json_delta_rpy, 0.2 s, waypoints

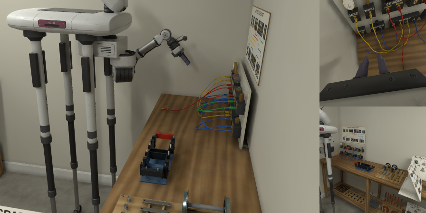R 555 386 277, 67 -1 -74, -1 -100 0, 25. Base. Camera 670 -1492 717, -14 92 -37, 99 16 4

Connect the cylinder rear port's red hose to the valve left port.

{"arm": {"position": {"x": -1.7, "y": -5.2, "z": -2.6}, "rotation": {"roll": 0.0, "pitch": 2.5, "yaw": -4.0}}, "base": {"forward": 0.0, "left": 0.1, "turn_left": 0.0}}
